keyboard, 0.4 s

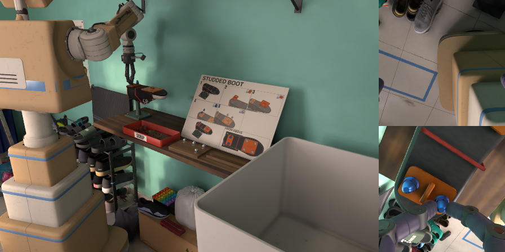R -306 322 1530, 0 100 0, -20 0 -98, 6, tips 0 -12 145, 0 11 146. L -742 543 1419, 0 100 0, 97 0 -25, 126, tips 0 75 146, 0 -74 147. Base. Camera 1269, 0 35 94, 100 0 0

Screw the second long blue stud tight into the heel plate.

R> e48 x6
